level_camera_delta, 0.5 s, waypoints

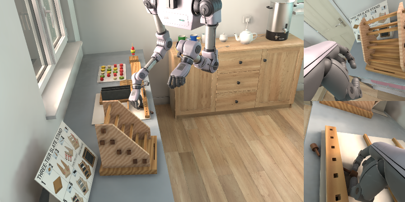R -150 1078 1776, 22 97 -8, -48 4 -88, 3, tips 15 32 108, 22 58 109, 5 44 67, -11 40 59, -27 37 55. L 88 706 1344, -4 100 -7, 69 8 71, 11, tips 15 -28 108, 22 -65 109, 5 -44 74, -11 -40 66, -27 -38 59. Base. Camera 1083, -3 50 87, 100 6 0

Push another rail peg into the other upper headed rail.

R500477501500500500498t501502500i500497500m500501499r500503498l500502498 L500500500500500500499t500500500i499501500m500500500r500500499l500500499 B500500500
